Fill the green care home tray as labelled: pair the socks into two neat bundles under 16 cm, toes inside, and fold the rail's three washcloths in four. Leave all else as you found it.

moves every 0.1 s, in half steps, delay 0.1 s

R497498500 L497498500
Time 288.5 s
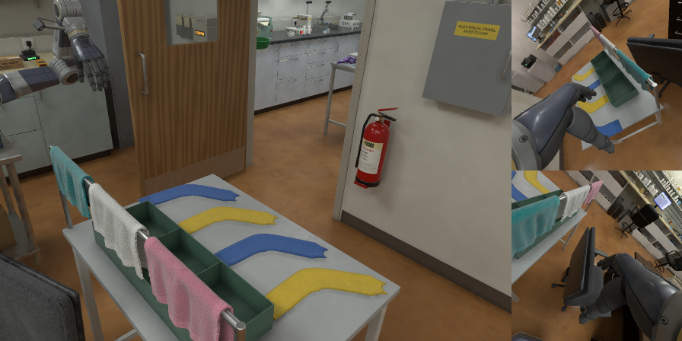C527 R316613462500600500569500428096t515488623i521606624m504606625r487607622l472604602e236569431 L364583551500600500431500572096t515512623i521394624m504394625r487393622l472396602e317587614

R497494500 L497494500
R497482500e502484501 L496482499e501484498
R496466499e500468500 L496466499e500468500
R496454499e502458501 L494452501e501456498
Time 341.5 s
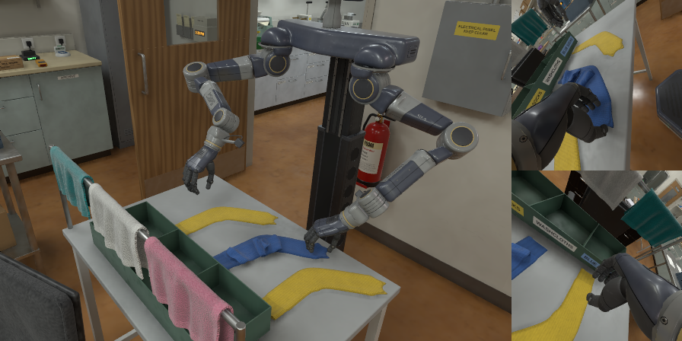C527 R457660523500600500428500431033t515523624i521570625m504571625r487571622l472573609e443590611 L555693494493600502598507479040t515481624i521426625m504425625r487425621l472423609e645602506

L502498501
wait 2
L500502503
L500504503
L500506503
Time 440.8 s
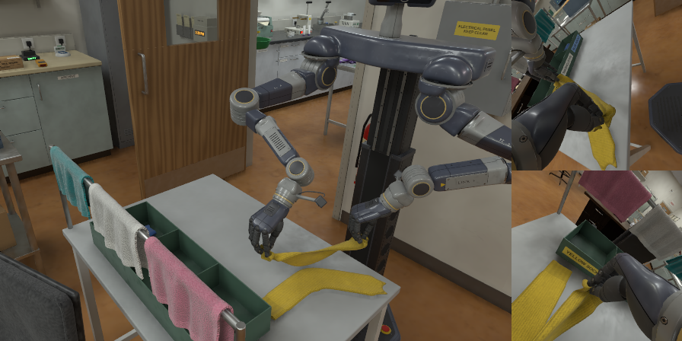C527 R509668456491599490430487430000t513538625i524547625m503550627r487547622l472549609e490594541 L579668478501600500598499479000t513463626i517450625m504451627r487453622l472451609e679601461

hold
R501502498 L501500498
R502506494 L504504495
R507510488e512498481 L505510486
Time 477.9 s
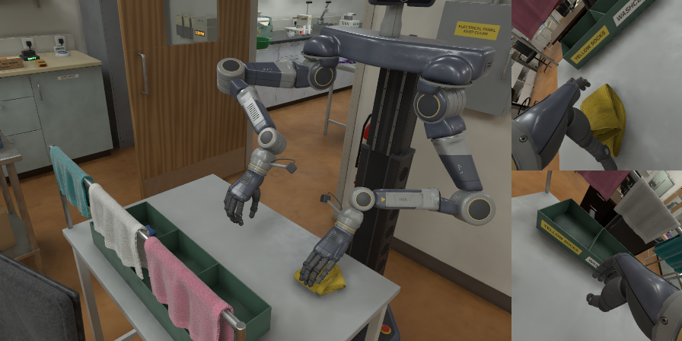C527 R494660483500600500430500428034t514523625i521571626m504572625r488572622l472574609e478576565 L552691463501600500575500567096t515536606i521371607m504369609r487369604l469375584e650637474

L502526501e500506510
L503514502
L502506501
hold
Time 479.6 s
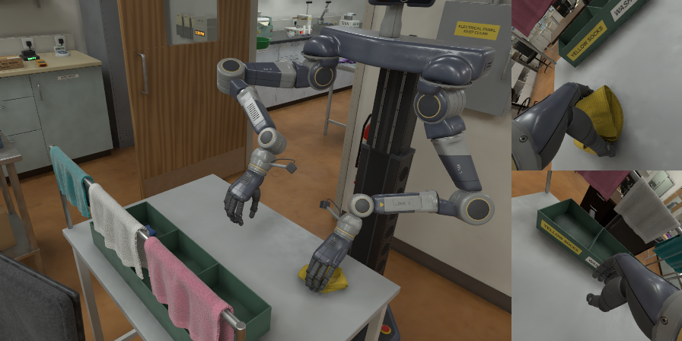C527 R494660483500600500430500428034t514523625i521571626m504572625r488572622l472574609e478576565 L551695463500600499575501567096t515515621i521404625m504398625r488402622l472402606e651638475

L503498502t500491502i500506500m500513500r500511500l500506502
Lt500491501i500505500m500512500r500505500l500510502
L500498503t500487500i500504500m500505500r500505500
L500496503t500487500m500505500
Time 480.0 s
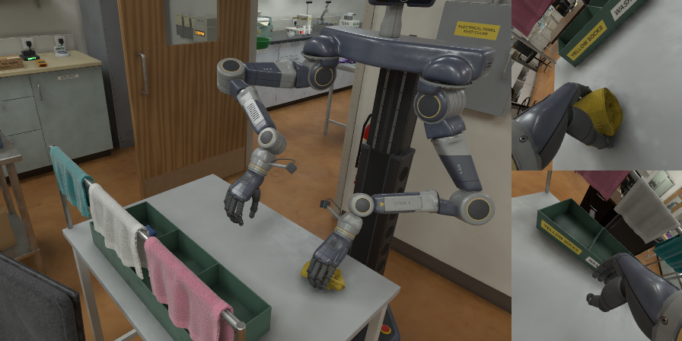C527 R494660483500600500430500428034t514523625i521571626m504572625r488572622l472574609e478576565 L552694463500600499575500567075t515504624i521415625m504413625r488415622l472411609e651638475

L500494503t500488500r500502500
Lt500498500i500504500r500507500l500507500
Lt500494500i500508500m500504500r500509500l500508500
Lt500490500i500510500m500506500r500508500l500507500
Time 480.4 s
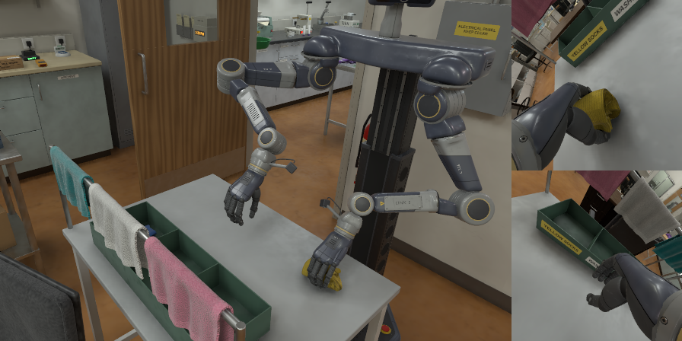C527 R494660483500600500430500428034t514523625i521571626m504572625r488572622l472574609e478576565 L552694463500600500575500567058t515491624i521419625m504418625r488419622l472417609e650638475

Li500508499m500506499r500505500l500504500
Li500506499m500506499r500506500l500506500
Li500504500m500505500r500507500l500507500
Lm500504500r500506500l500506500
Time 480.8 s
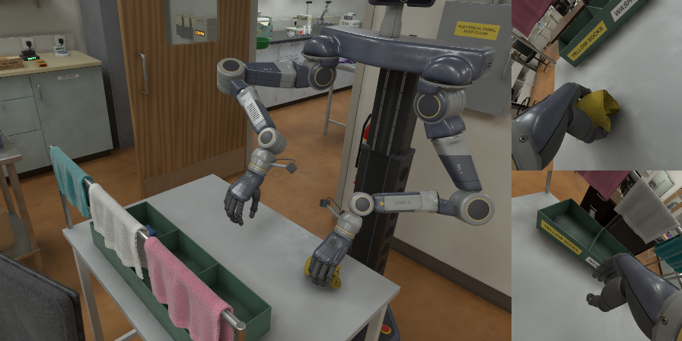C527 R494660483500600500430500428034t514523625i521571626m504572625r488572622l472574609e478576565 L552694463501600500575500567040t516483624i521430625m504426624r488429622l472427609e650638475

Li500503501m500503501r500505500l500505500
Li500503500m500503501r500504500l500504500
Lr500504500l501503500
Lt499498500i500503500m500503500r500503500l501503500
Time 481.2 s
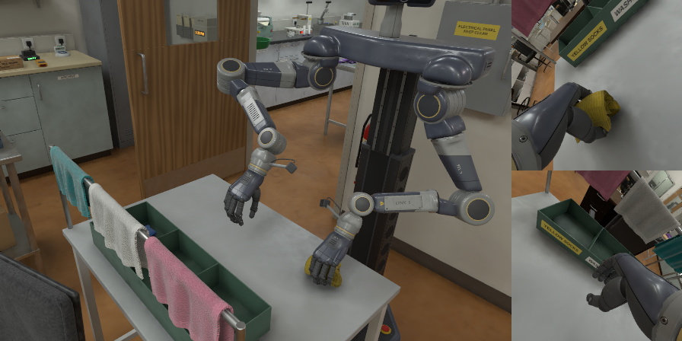C527 R494660483500600500430500428034t514523625i521571626m504572625r488572622l472574609e478576565 L552694463501600500575500567037t516482625i521432626m504429625r488435622l472433609e650638475

Lr500503500l500503500
Lm500502500
Lt500497500i500502500m500502500r500503500l500503500
Li500503500m500502500
Lm500502500l500502500
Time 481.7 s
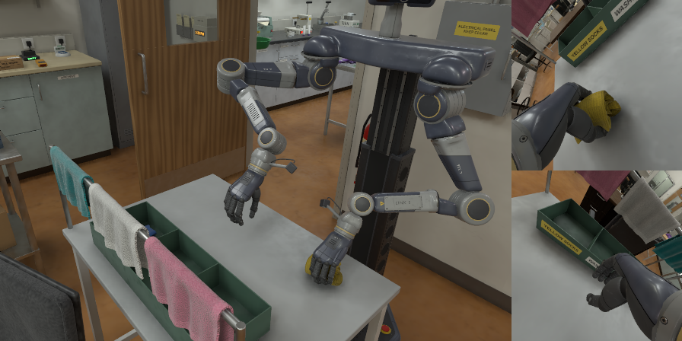C527 R494660483500600500430500428034t514523625i521571626m504572625r488572622l472574609e478576565 L552694463501600500575500567032t515481625i521435626m504433625r488440622l472438609e650638475

Lt500497500i500503500m500502500r500502500l500502500
Lm500502500r500502500l500502500
Lt500496500i500503500m500502500r500503500l500502500
Li500503499m500503499l500502500
Lt500496499m500503500r500503499l500502500
Li500503499l500502500
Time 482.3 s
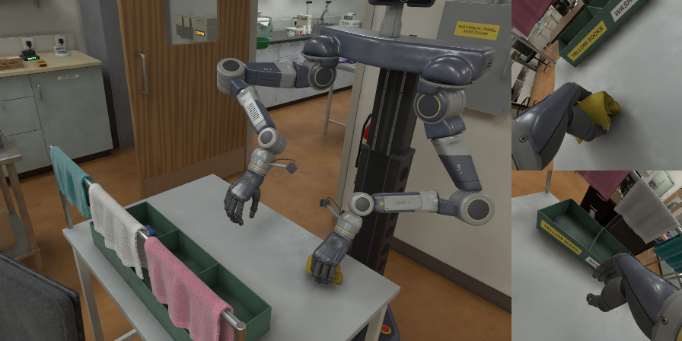C527 R494660483500600500430500428034t514523625i521571626m504572625r488572622l472574609e478576565 L552694463501600500575500567026t516478625i521439626m504437625r488443622l472441609e650638475

Li500502500
Lr500501500
hold
Lt499497500m500501500r500501500l500501500
L502494501
L502488501i500502500r500501500
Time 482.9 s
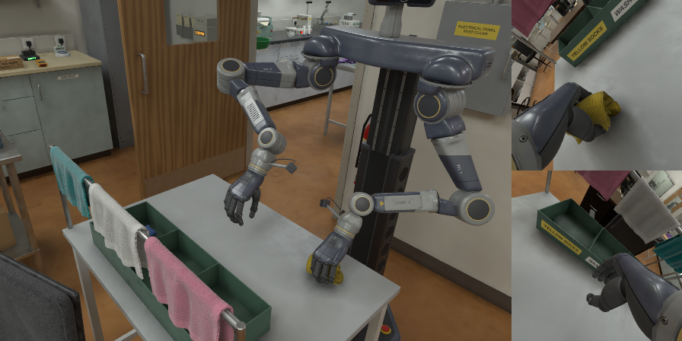C527 R494660483500600500430500428034t514523625i521571626m504572625r488572622l472574609e478576565 L552694463501600500575500567022t516477624i521441626m504439625r487445622l472443609e650638475

L500474500t500497500m500501500r500502500l501501500
L500460500i500503500
L498454499t500496500m500502500r500502500l500502500
L497454498499500502500r500502500l500502500
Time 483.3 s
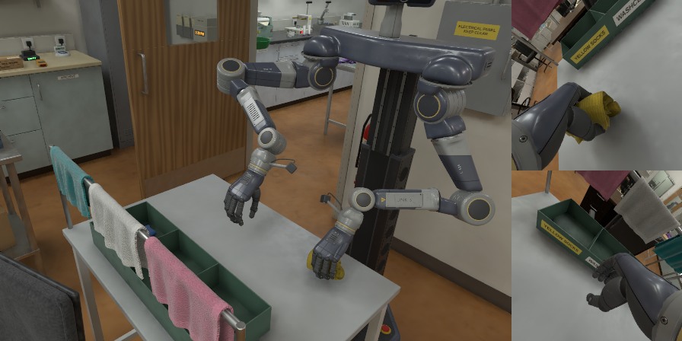C527 R494660483500600500430500428034t514523625i521571626m504572625r488572622l472574609e478576565 L552688463500600500575500567020t515476625i521441626m504440625r487446622l473444609e650638474

L492452497t500495499i500503499r500502500l500502500
L486454495499500502500m500502500r500502500l500502500
L479456492499500502500i500503499
L474456488498500503500
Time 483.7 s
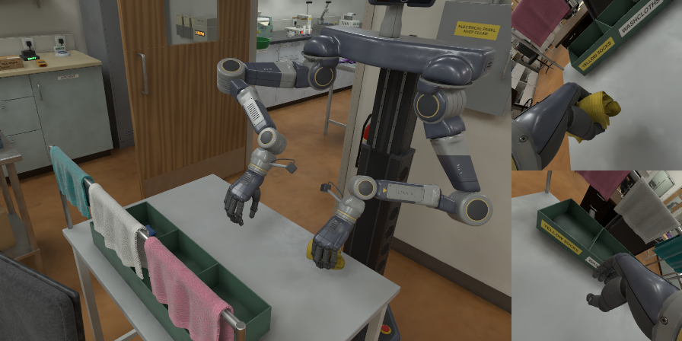C527 R494660483500600500430500428034t514523625i521571626m504572625r488572622l472574609e478576565 L550679462499600499575501567016t515474625i521443626m504442625r487448622l472447609e648639474

L471460486r500501499
L469464484
L473472490499500502500r500501500e460512507
L482480494
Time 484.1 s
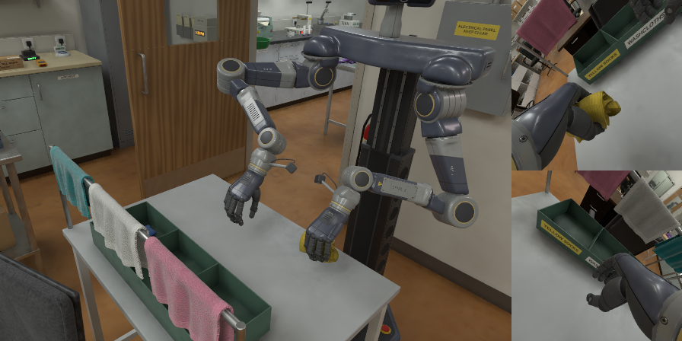C527 R494660483500600500430500428034t514523625i521571626m504572625r488572622l472574609e478576565 L543670458498600499575502567016t515474624i521443625m504443626r487449621l472447609e639642476

L491488496
hold
hold
hold
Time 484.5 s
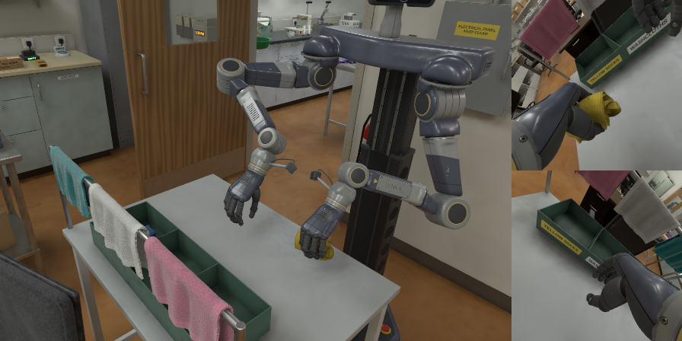C527 R494660483500600500430500428034t514523625i521571626m504572625r488572622l472574609e478576565 L540667457498600498575503567016t515474624i521443625m504443626r487449622l472447609e636643476

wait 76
B502499500
B503498500
B505498500
B506497500
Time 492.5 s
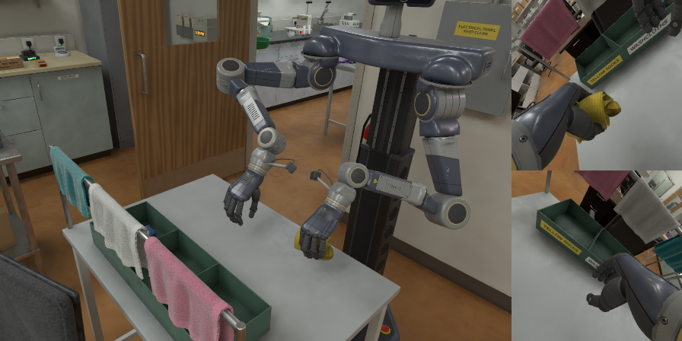C527 R494660483500600500430500428034t514523625i521571626m504572625r488572622l472574609e477576565 L540667457497600498575503567016t515474624i521443625m504443626r487449622l472447609e635643476

B507497500
B508496500
B509496500
B509496500
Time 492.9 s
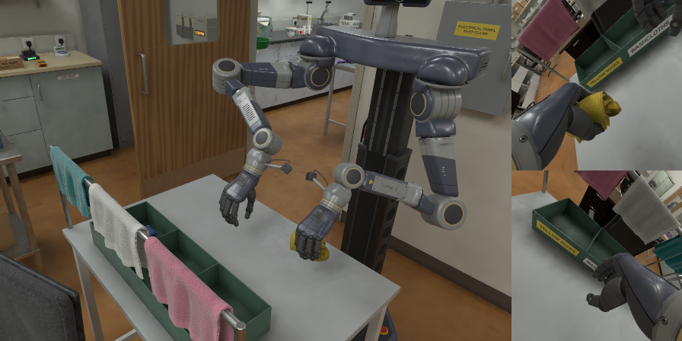C527 R491660482500600500430500428034t514523625i521571626m504572625r488572622l472574609e474576564 L536667456498600498575503567016t515474624i521443625m504443626r487449622l472447609e632643475

B509496500
B509495500
B509495501
B508496500
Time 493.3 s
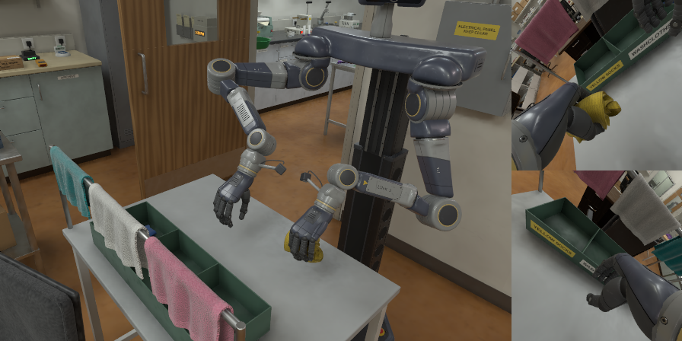C527 R486660480500600500430500428034t514523625i521571626m504572625r488572622l472574609e469576562 L532667454498600498575503567016t515474624i521443625m504443626r487449622l472447609e628643473

B508497500
B507497500
B506497500
B504497500
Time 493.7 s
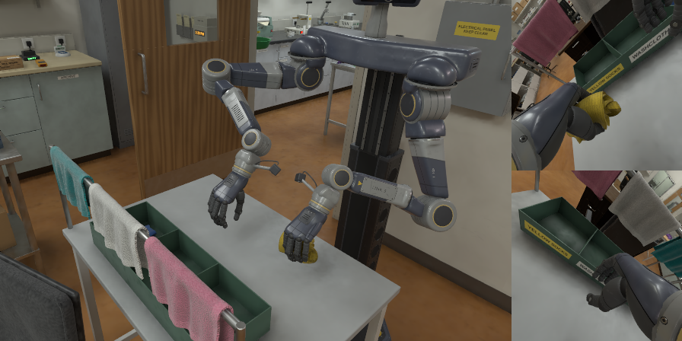C527 R483660479500600500430500428034t514523625i521571626m504572625r488572622l472574609e466576561 L528667453498600498574503567016t515474624i521443625m504443626r487449622l472447609e624643472

B503498500
B502499500
B503499500
B508496500
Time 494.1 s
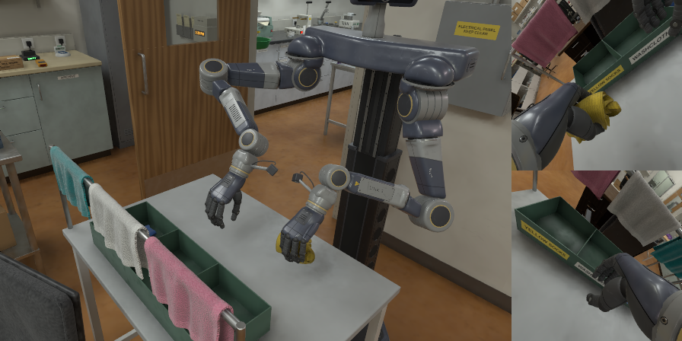C527 R481660479500600500430500428034t514523625i521571626m504572625r488572622l472574609e464576561 L527667453498600498575503567016t515474624i521443625m504443626r487449622l472447609e623643472

B515493500
B516493500
B509496500
hold
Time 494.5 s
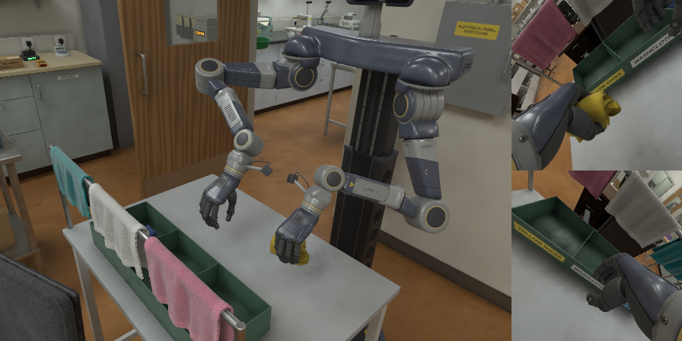C527 R475660476500600500430500428034t514523625i521571626m504572625r488572622l472574609e458576559 L520668450498600498575503567016t515474624i521443625m504443626r487449622l472447609e616643469

hold
hold
hold
hold
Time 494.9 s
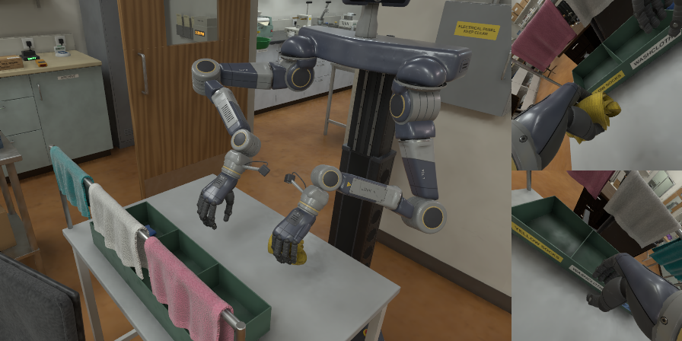C527 R476659477500600500431500428034t514523625i521571626m504572625r488572622l472574609e458576559 L522667451497600498574504567016t515474624i521443625m504443626r487449622l472447609e617643470

hold
L499500502
hold
hold
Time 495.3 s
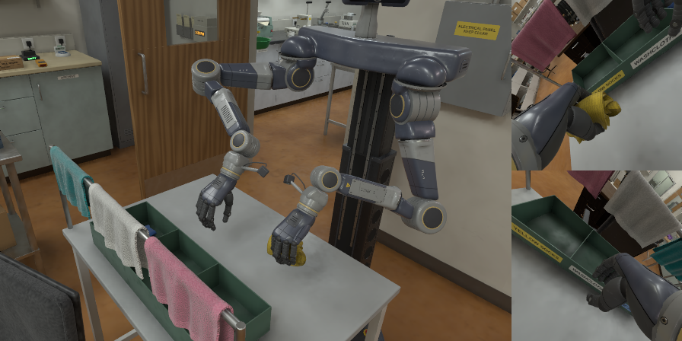C527 R475660476500600500430500428034t514523625i521571626m504572625r488572622l472574609e459576559 L521667451498600498575503567016t515474624i521443625m504443626r487449622l472447609e617643470

hold
hold
hold
hold
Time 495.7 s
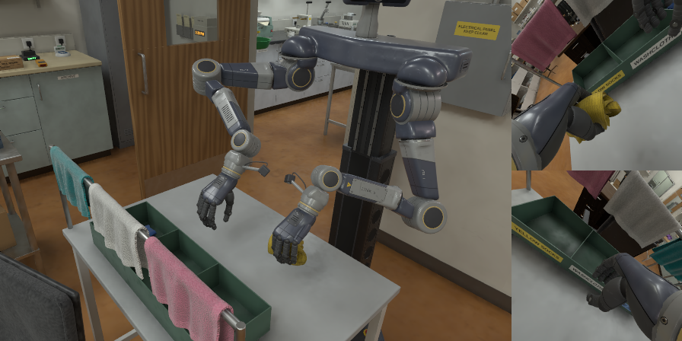C527 R476660477500600500430500428034t514523625i521571626m504572625r488572622l472574609e458576559 L521667451498600498574503567016t515474624i521443625m504443626r487449622l472447609e617643470

hold
hold
hold
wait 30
R499496504 L498498499
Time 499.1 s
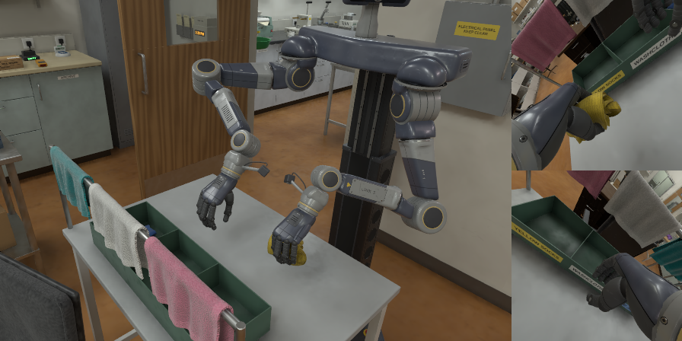C527 R475660477500600500430500428034t514523625i521571626m504572625r488572622l472574609e458576559 L521667451498600498575503567016t515474624i521443625m504443626r487449622l472447609e617643470

R495490506497500500500 L494496495
R488482513493500502500 L487494490
R482472521490500503500 L478492486
R471462528488500503500 L468490479499500502500
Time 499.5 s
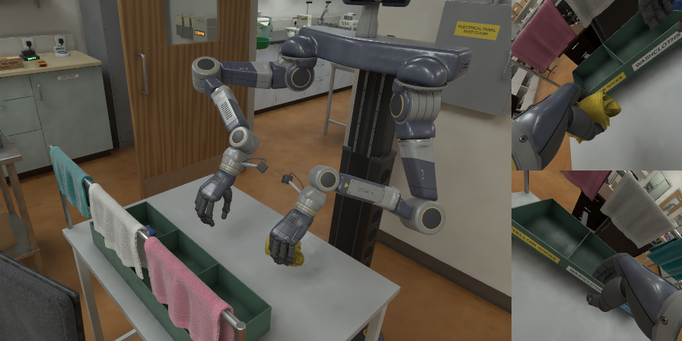C527 R473657478499600497430497428034t514523625i521571626m504572625r488572622l472574609e458575562 L519667449498600498575503567016t515474624i521443625m504443626r487449622l472447609e615642468

R464454531485500504500 L462488471
R460450533483502502500 L455488466499500502500
R460446530480502503500 L452490464
R459446524480500503500 L452492464498500503500e458472456
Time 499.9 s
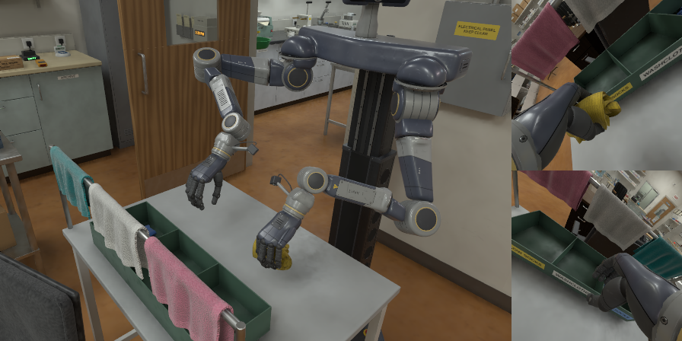C527 R465647484497599485430487430034t514523625i521571626m504572625r488572622l472574609e457570576 L509664442497600498575504566016t515474624i521443625m504443626r487449622l472447609e607639459

R463448520482500504500 L452492464e460470460
R466450515481500506500 L452496461
R470450510479500504500 L451498458
R471452506478498503500 L448502456499498502500
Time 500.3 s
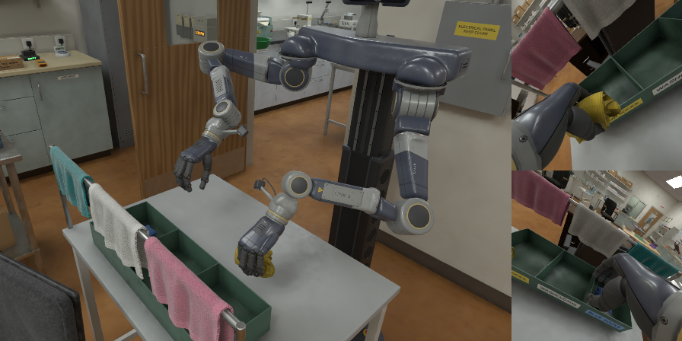C527 R456634487493595469431473433034t514523625i521571626m504572625r488572622l472574609e460567594 L497664433497600497575505567016t515474624i521443625m504443626r487449622l472447609e596631450

R470452500475496504500 L446504455
R468456499473496502500e517548550 L448506456
R466456495473496502500e520570550 L451508458
R464456491475496504500e519576534 L461512466499498502500
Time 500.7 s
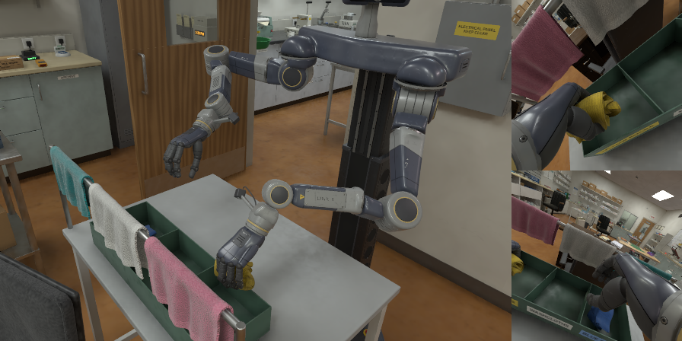C527 R449625486493588453433461437034t514523625i521571626m504572625r488572622l472574609e463572603 L486665424496600497574505567016t515474624i521443625m504443626r487449622l472447609e588626446

R464456488475496504500e517568520 L470516473
R464456485474496505500e516566509 L480532480
R462458481474494505500e513564500 L487550488
R462460477473494502500e510562490 L493562492
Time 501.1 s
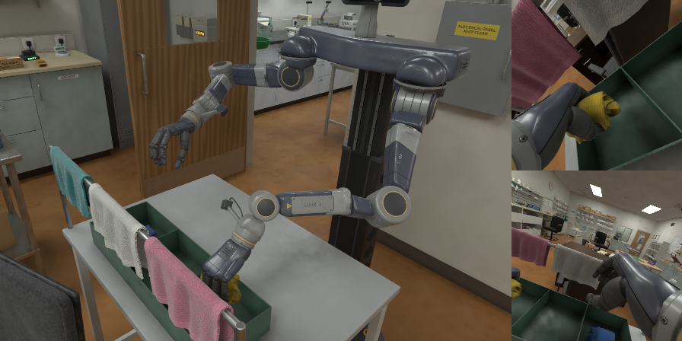C527 R441616483492577437437447443034t514523625i521571626m504572625r488572622l472574609e467586609 L480671418496600496573505568016t515474624i521443625m504443626r487449622l472447609e581623446

R461460476473496502500e504550478 L496564495
R462464474475496504500e500540473 L498562499
R466468475478496503500e497532470 L501554498
R472474477482498504500 L503542500
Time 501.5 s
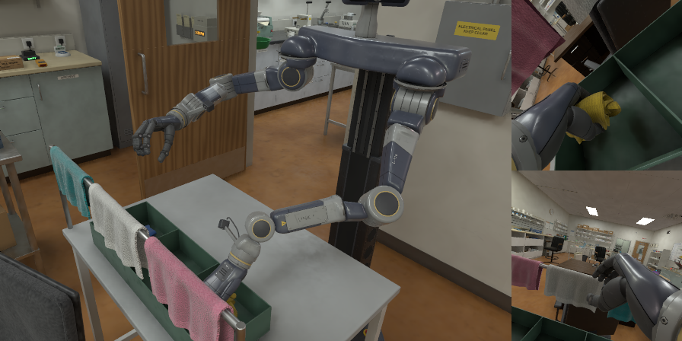C527 R431606476494562422440435453034t514523625i521571626m504572625r488572622l472574609e468598604 L478686417496600496573505568016t515474624i521443625m504443626r487449622l472447609e577624449

R480480480486498502500 L503532500
R490486487492498501500 L502520501
R495490494494500501500 L504510501
L503502502
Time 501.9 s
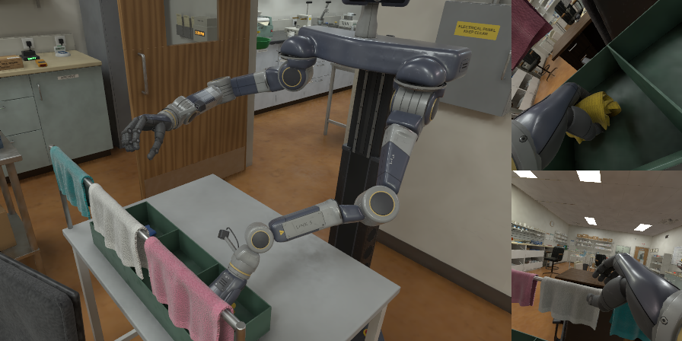C527 R427603473494557418441432457034t514523625i521571626m504572625r488572622l472574609e467598601 L478691417496600496573506568016t515474624i521443625m504443626r487449622l472447609e576625451

hold
hold
L503498500
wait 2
R506500499
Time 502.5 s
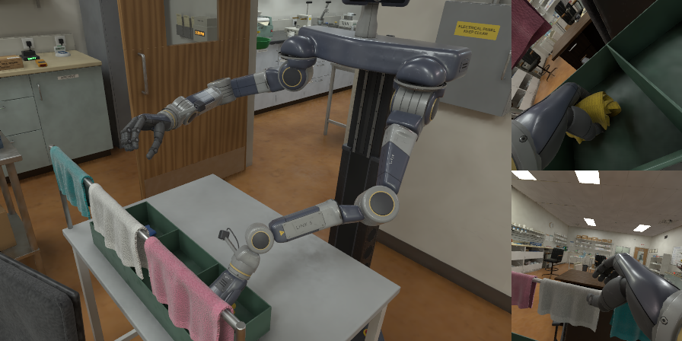C527 R427603473494556417441431458034t514523625i521571626m504572625r488572622l472574609e467599601 L478692417496600496573506568016t515474624i521443625m504443626r487449622l472447609e576625451

hold
R506498499
hold
hold
hold
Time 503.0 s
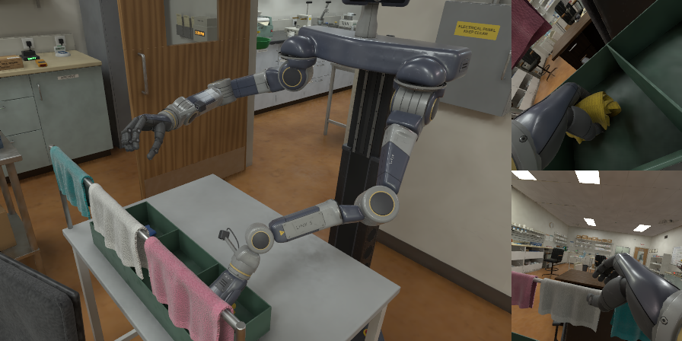C527 R427603472494556417441431457034t514523625i521571626m504572625r488572622l472574609e467600600 L478692417496600496573506568016t515474624i521443625m504443626r487449622l472447609e576625451

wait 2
Lt500503501i500494502m500493502r499492502l498493501
Lt499522501i501472503m500474503r498468504l495473501
Lt500535498i500454498m500455499r497447499l498456496
Lt500535496i499462496m500457496r500452494l502456489
Lt500523495i499474493r503472493
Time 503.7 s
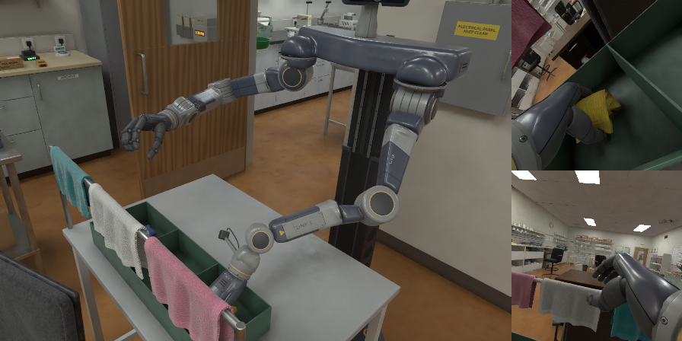C527 R427603472494556417441431457034t514523625i521571626m504572625r488572622l472574609e467600600 L478692417496600496573506568078t515501625i522407627m504408628r484407625l468411609e576625451

Lm500488497r503489496
Ll501494496
Ll500494496
Ll499494496
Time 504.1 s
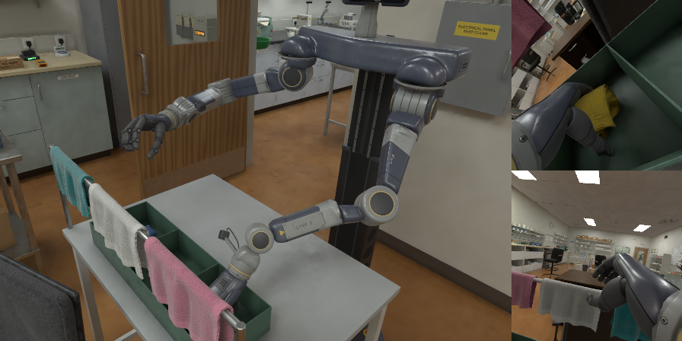C527 R427603472494556417441431457034t514523625i521571626m504572625r488572622l472574609e467600600 L478692417496600496573506568096t515517621i521390622m504389624r487389619l472395602e576625451

Ll499496497
hold
hold
Ll499497498
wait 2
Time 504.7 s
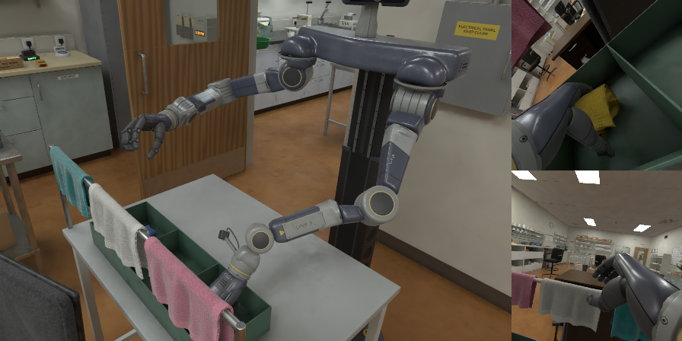C527 R427603472494556417441431457034t514523625i521571626m504572625r488572622l472574609e467600600 L478692417496600496573506568096t515517621i521390621m504389623r487389619l472392600e576625451

Ll500499499
hold
Ll500499499
Ll499497498
hold
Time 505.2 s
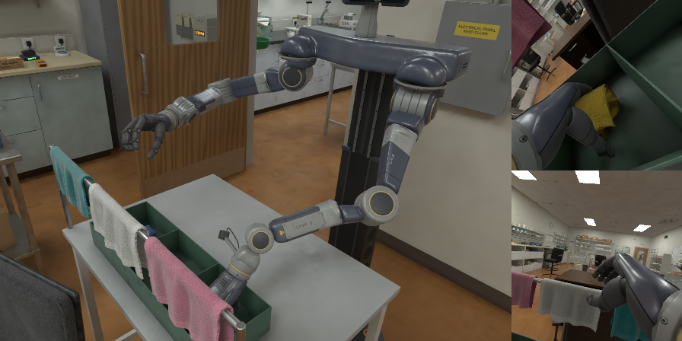C527 R427603472494556417441431457034t514523625i521571626m504572625r488572622l472574609e467600600 L478692417496600496573506568096t515517621i521390621m504389623r487389619l472393601e576625451

hold
Ll500499499
hold
hold
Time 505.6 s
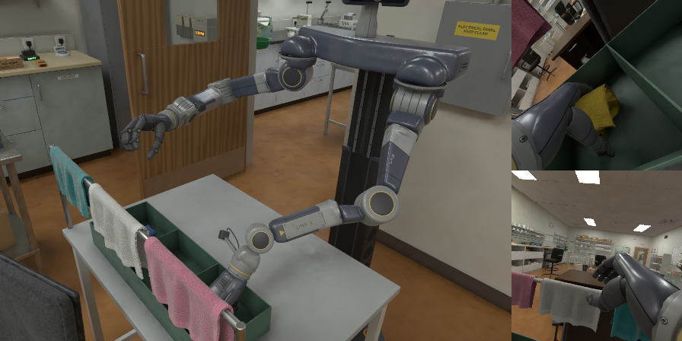C527 R427603472494556417441431457034t514523625i521571626m504572625r488572622l472574609e467600600 L478692417496600496573506568096t515517621i521390621m504389623r487389619l472392600e576625451

hold
Ll499497498
hold
hold
Ll500499499
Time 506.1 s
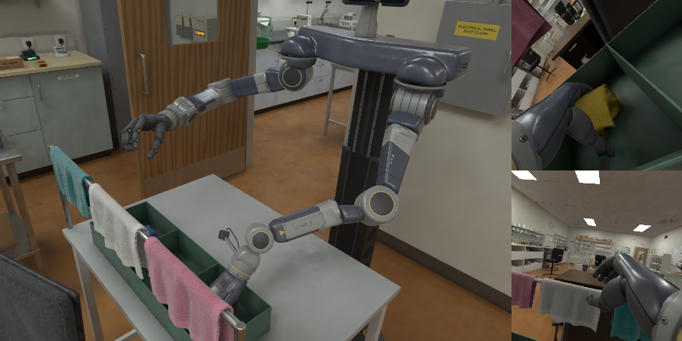C527 R427603472494556417441431457034t514523625i521571626m504572625r488572622l472574609e467600600 L478692417496600496573506568096t515517621i521390621m504389623r487389619l471391599e576625451

hold
Ll501500500
Ll500499499
hold
hold
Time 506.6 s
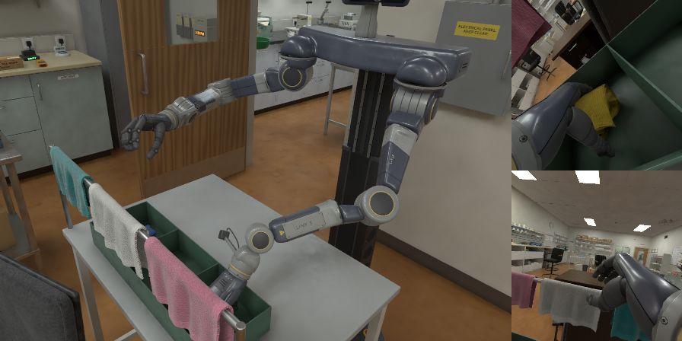C527 R427603472494556417441431457034t514523625i521571626m504572625r488572622l472574609e467600600 L478692417496600496573506568096t515517621i521390621m504389623r487389619l472392600e576625451

hold
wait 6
L503490500
L503480500
L503460502
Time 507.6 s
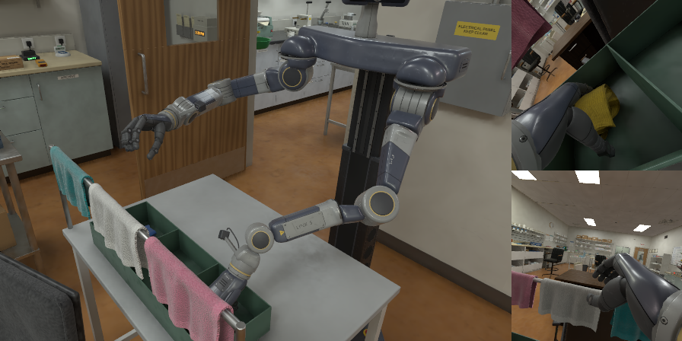C527 R427603472494556417441431457034t514523625i521571626m504572625r488572622l472574609e467600600 L478691417496600496573506568096t515517621i521390621m504389623r487389619l472392599e576625451

L505442504e509488482
L506430502
L508426506
L515426514
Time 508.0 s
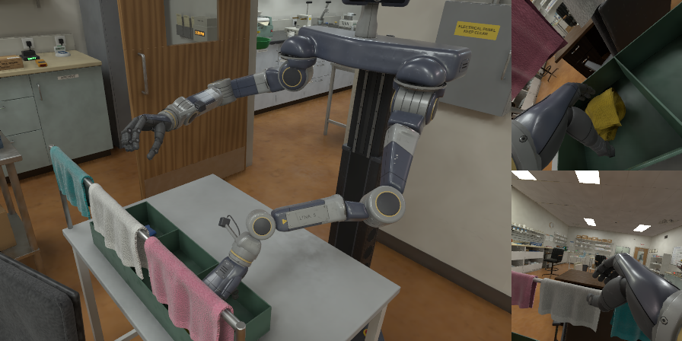C527 R427603472494556417441431457034t514523625i521571626m504572625r488572622l472574609e467600600 L478680418496600496573506568096t515517621i521390621m504389623r487389619l472392599e579624448

L520426520
L522428524
L521428528502500501500e511490486
L520428527501500506500e514492485
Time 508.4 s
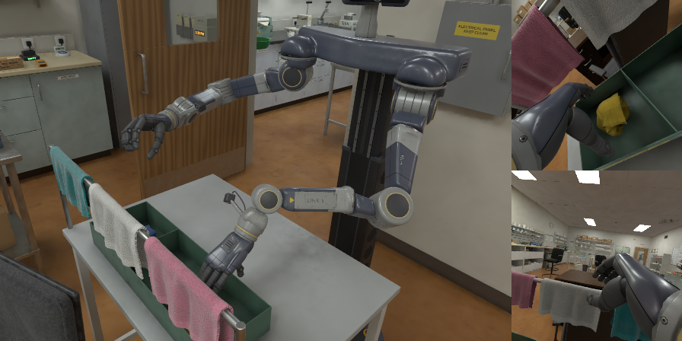C527 R427603472494556417441431457034t514523625i521571626m504572625r488572622l472574609e467600600 L482664421495600496573506568096t515517621i521390621m504389623r487389619l472392599e582623445

L515428526500500510500e514496491
L510426527500502513500e509496494
L507428528500502513500e505494494
L504434528500502513500e499494494
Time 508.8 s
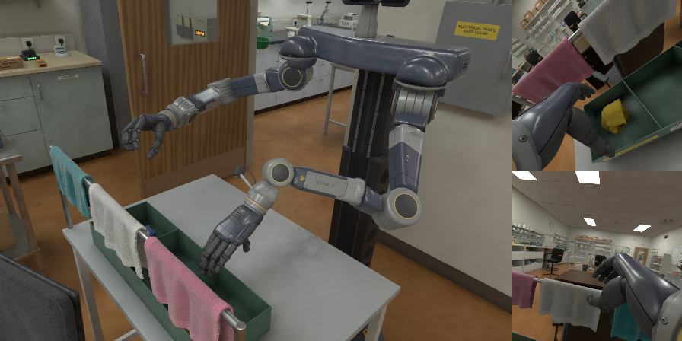C527 R427603472494556417441431457034t514523625i521571626m504572625r488572622l472574609e467600600 L484648427489599496573511568096t515517621i521390621m504389623r487389619l472392599e586622443

L504442525500500510500e496494495
L502460517500500507500e495494496
L500476510
L502490504
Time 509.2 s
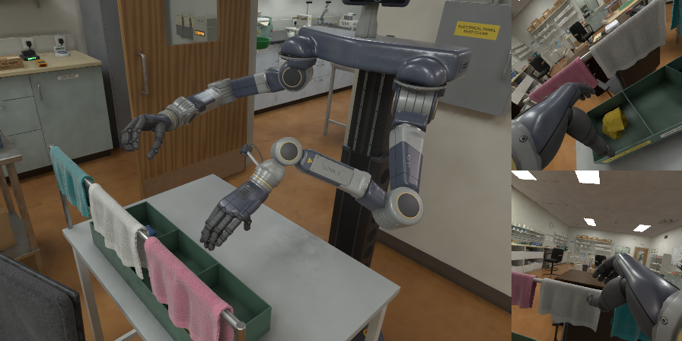C527 R427603472494556417441431457034t514523625i521571626m504572625r488572622l472574609e467600600 L484636432481598496572517567096t515517621i521390621m504389623r487389619l472392599e586621442

L503496502
hold
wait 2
R504498501498500499500
R506496499495500494500
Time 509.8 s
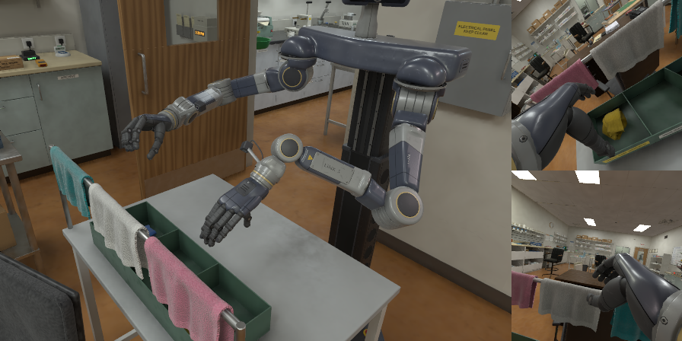C527 R427603472494556417441431458034t514523625i521571626m504572625r488572622l472574609e468600600 L484635433481598496572517567096t515517621i521390621m504389623r487389619l472392599e585621442

R507492498492500487500
R507490498490498477500
R510486497486498469500
R510484497483498462500
